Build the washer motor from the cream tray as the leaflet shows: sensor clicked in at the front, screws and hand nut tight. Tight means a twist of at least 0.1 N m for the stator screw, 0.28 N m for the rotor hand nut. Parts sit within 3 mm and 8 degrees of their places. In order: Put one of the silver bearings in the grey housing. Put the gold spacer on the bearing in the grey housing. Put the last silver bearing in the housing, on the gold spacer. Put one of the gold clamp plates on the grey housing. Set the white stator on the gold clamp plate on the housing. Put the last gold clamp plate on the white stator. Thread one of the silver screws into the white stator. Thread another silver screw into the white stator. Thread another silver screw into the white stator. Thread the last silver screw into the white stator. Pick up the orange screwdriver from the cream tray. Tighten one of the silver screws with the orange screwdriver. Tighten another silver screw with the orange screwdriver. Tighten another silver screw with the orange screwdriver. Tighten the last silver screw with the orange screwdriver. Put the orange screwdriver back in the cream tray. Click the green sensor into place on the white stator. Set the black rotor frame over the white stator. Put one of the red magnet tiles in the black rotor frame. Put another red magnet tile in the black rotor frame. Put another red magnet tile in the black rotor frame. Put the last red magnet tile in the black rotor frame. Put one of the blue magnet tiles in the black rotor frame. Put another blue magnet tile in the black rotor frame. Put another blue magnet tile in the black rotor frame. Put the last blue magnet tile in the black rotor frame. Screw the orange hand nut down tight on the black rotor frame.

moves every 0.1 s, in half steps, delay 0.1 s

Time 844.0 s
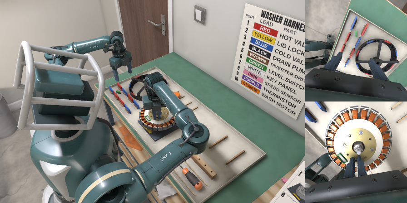C542 R493697437500600501599500517010e525652370 L450684504500600500568500573080e376640491

R501500498496598498500
R501500498498618499500
R502500496498620499500
R502500496498618499500
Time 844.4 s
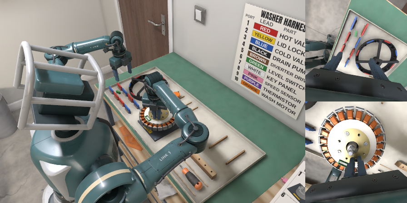C542 R493697437501600500592499462010e524651370 L450684504500600500568500573080e376640491

R502500496498620499500
R502500496498620499500
R502500496498618499500
R502500496498618499500
